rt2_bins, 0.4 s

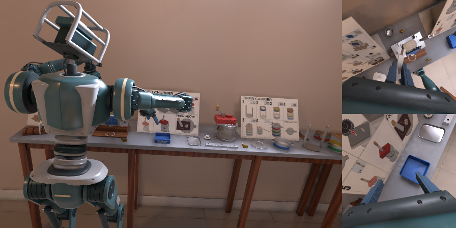R 453 -321 125, 33 -41 -85, -77 -63 1, 88. L 511 47 285, 20 -16 -97, -62 -78 0, 13. Base. Camera -921 -374 690, 94 -4 -35, -1 -100 8

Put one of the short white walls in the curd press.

0 128 128 128 128 128 128 52 134 103 115 128 129 186 237 128 128 128
